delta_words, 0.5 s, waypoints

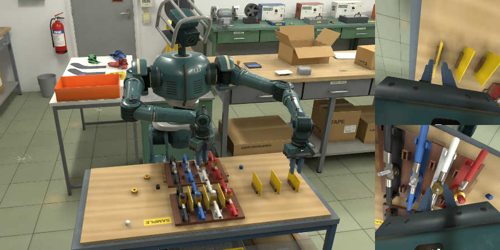R 61 829 1345, 0 100 0, 75 0 67, 27. L 444 813 1248, 0 100 -1, -99 -1 -16, 21. Base. Camera 903, 0 44 90, 100 0 0

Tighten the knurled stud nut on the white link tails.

R right 0 cw 16 close 10 L right 0 B500500500
